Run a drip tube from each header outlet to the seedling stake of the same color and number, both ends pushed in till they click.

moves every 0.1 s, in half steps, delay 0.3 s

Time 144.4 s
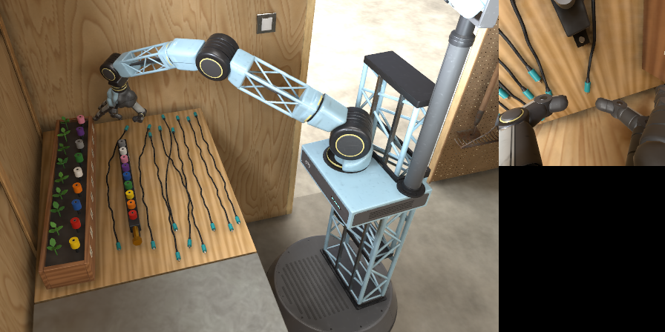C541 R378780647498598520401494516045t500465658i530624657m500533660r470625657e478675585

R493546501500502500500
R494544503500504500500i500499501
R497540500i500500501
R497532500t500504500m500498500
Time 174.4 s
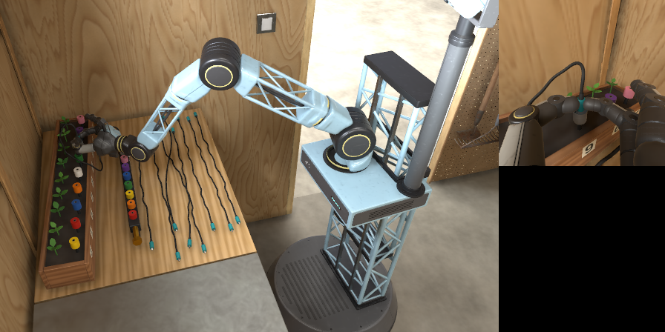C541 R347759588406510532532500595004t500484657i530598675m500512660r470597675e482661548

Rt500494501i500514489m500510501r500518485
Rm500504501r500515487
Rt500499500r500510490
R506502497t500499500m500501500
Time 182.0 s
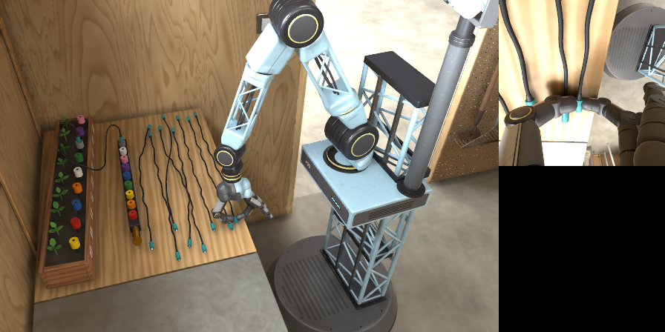C541 R493795520507599487595498532005t500481656i530610669m500509659r470610668e532619531

R503504500i500495503r500492504
R503496500i500495503r500493503
R503484500
R501462499m500462467r500497502
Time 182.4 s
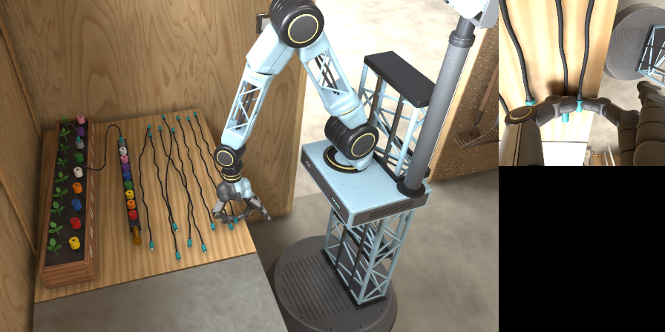C541 R493794520507599487595498532004t500481657i530602673m500509660r470600674e532618531

R489442494499494501500t500524485m500464470r500496502
R465426486495486510500t500521487i500496502m500467475r500492503
R442420478495480518500t500518490i500495502m500471480r500493503
R428422468493474522500t500516491i500497501m500474482
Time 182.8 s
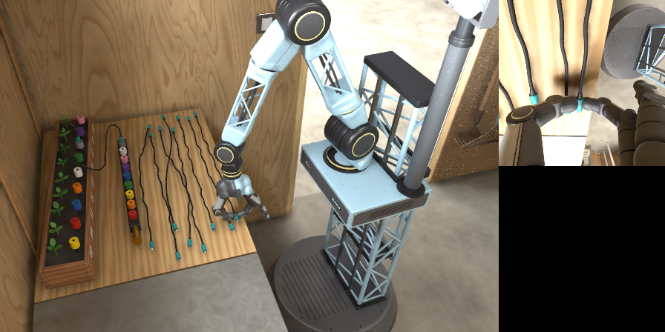C541 R493787520507599487594498533004t500482657i530599675m500509660r470595676e539615532

R421426464493472525500t500515492m500477485r500499500
R418430464495472527500t500517490i500499500m500473481r500503499
R419432465496474528500t500520488i500499500m500470477r500504498
R417432465497474530500t500522486m500466473r500504498
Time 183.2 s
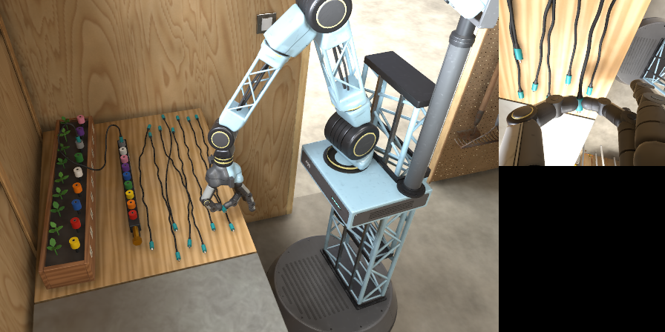C541 R479771514495598483586513549004t500482658i530595677m500509661r470588679e550610537

R412436469499474528500t500524484m500464469r500503499
R409440472500476527500t500526481m500461464
R405444476502478526500i500501499
R399450484502478526500
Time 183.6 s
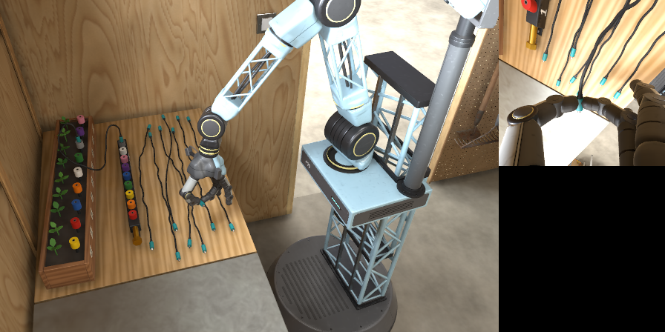C541 R461757507479596479571530564004t500482658i530593677m500509661r470593677e554608539

R394458494504478526500
R392468504506480527500
R392472509507484529500
R393478519511486530500
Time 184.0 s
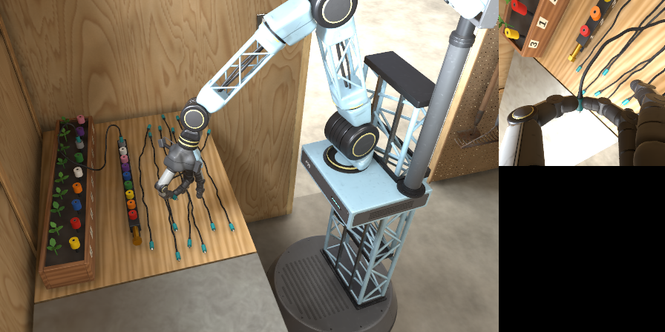C541 R439746503467591476553539575004t500482658i530594676m500509661r470594677e550609539

R394484526514488533500
R398488534517492536500
R403490540518496538500
R412492543520496536500
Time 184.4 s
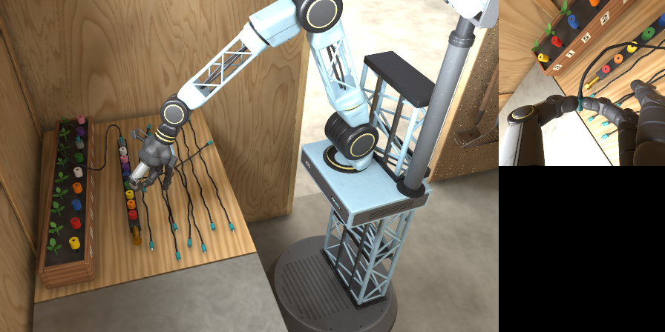C541 R416741506451585479536541584004t500482658i530594676m500509661r470594677e541613539

R422494545521498538500
R433496548521500538500
R444496551521502538500
R451498553522502536500e470518484
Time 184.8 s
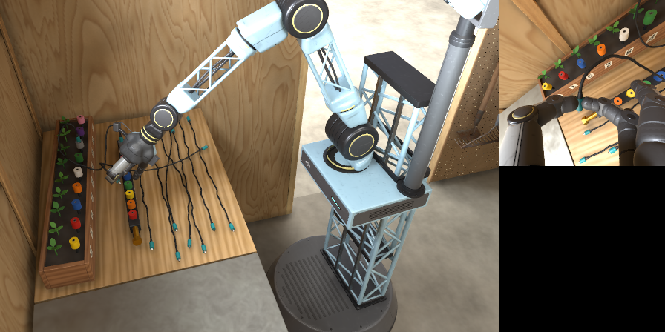C541 R399738514434574486523538590004t500482658i530594676m500509661r470594677e535615538

R455502555522502536500
R457504553521504535500
R456508556521506535500
R452510554524506535500
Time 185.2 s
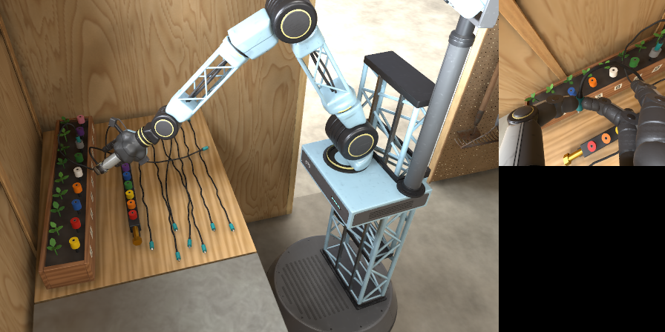C541 R385737525416554497514526595004t500482658i530594676m500509661r470594677e527620537

R447516554524506535500
R438524557524506535500
R435532557523506534500e414580471
R438542548521506529500e414588471
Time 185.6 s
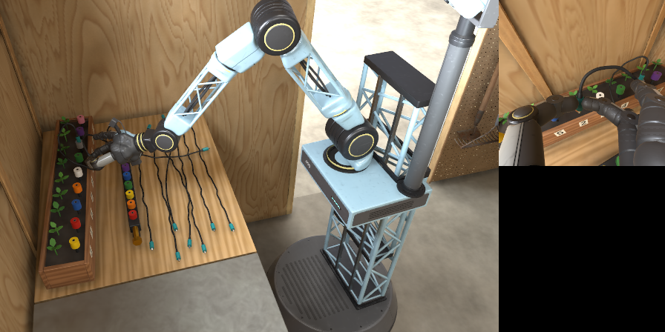C541 R374738537405532507512514598004t500482658i530594676m500509661r470594677e515628533

R447544537516504523500e425584477
R462542527511504515500e441568486
R477534516505502509500e461548493
R487524506t500526482m500461466
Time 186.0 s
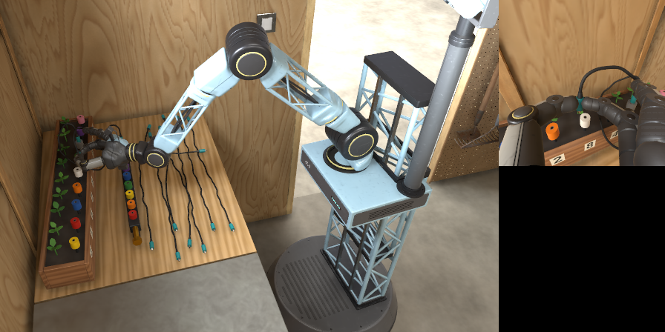C541 R361745547402511514514502599004t500482658i530594676m500509661r470594677e499645528

R493516504t500523485i500497502m500464471r500497501
Rt500520487i500492503m500468475r500494502
Rt500517489i500491503m500472480r500493503
Rt500514492i500496502m500476485r500496501
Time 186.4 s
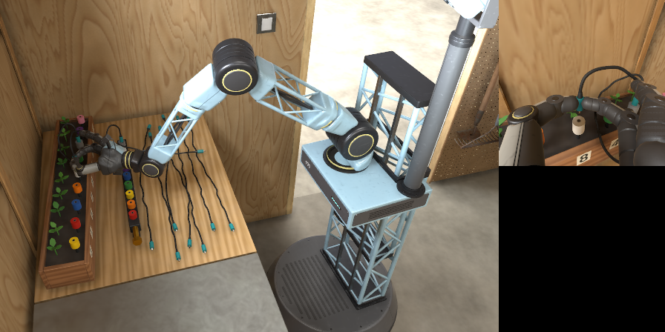C541 R358750549401507514515500599004t500483658i530594676m500510662r470594677e493651527

Ri500502500r500501499
Ri500505498r500504498
Ri500504498r500505498
hold
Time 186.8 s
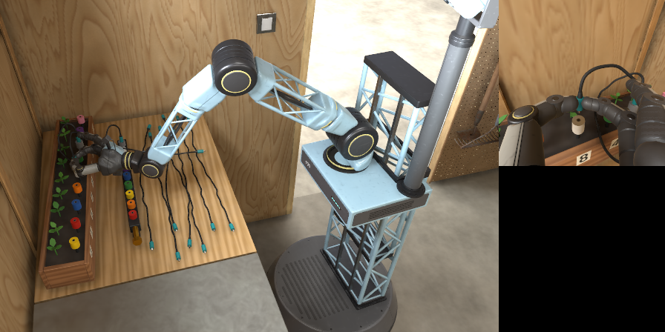C541 R358751549401507515515500599004t500482659i530589679m500509662r470588679e493652527

Ri500503499r500503499
R500506500
R499518499500500503500
R497526500498502504500
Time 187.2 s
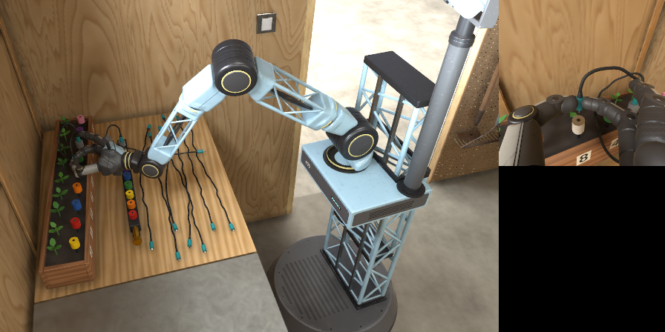C541 R358751549401507515515500599004t500482659i530593677m500509662r470592677e493652527

R499522501500502503500
R500514500
R501512499
R499514499
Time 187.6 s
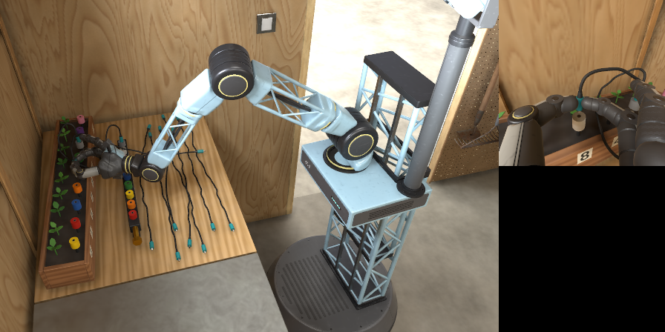C541 R357755549401505516516501599004t500482659i530594677m500509662r470593677e490656527

R499512501
R499512501t500516490m500475482r500501500
Rt500518489m500471479
Rt500521487m500468475
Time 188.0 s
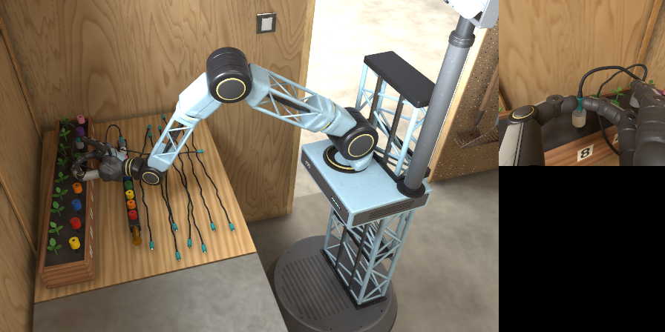C541 R357757549401505515516501599004t500482659i530594677m500509662r470593677e489657526

Rt500523484m500465471
Rt500525482m500462467
R500510500t500527480m500460463
R500516500
R500524500
R500530500
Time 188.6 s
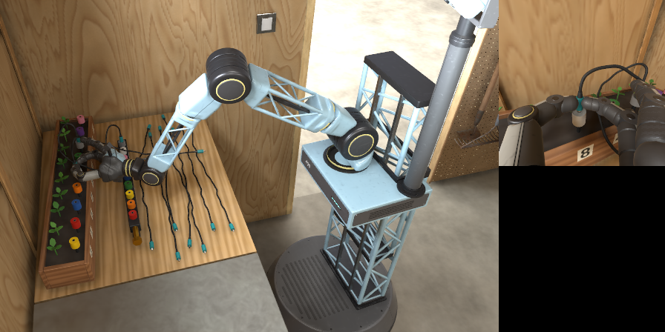C541 R357757549401505515516501599004t500482659i530594677m500509662r470595677e489658526

R501530501
hold
R499518501
R499508501
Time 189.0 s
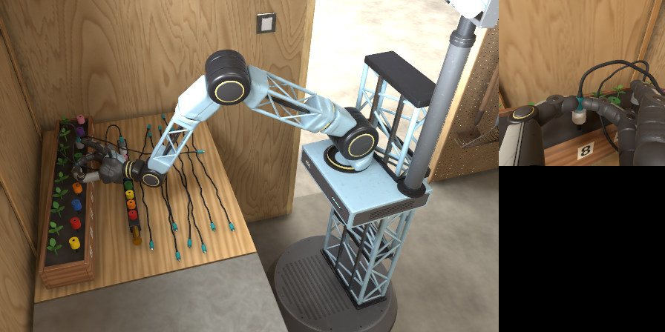C541 R357759549401504515515501599004t500482659i530594677m500509662r470595677e488659526

R500500500
R499494501
R499492501
Rt500525482m500462467r500499500
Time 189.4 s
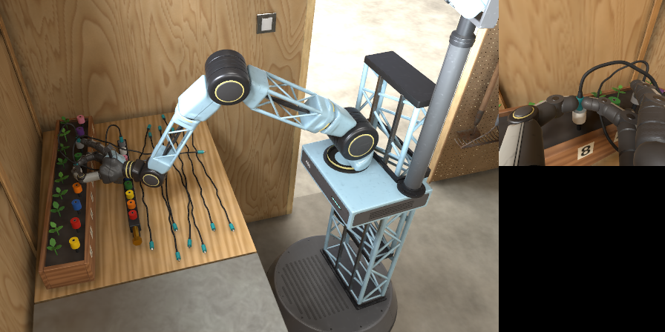C541 R357759549401505515516501599004t500482659i530594677m500509662r470595677e488659526

Rt500527480m500459463
hold
Rr500501500
hold
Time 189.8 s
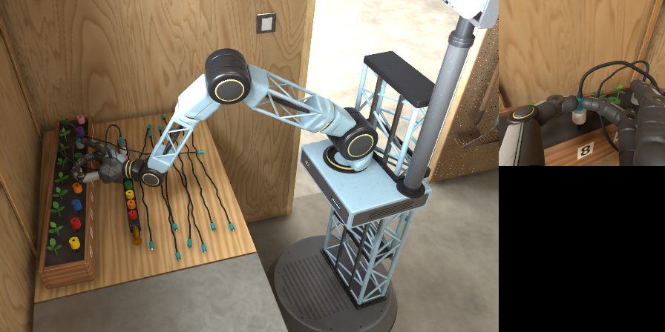C541 R357759549401505515515501599004t500482659i530594677m500509662r470594677e488658527

hold
Rt500515491m500476484
Rt500499500m500499500r500499500
Rm500500501
Rt500499500m500501500
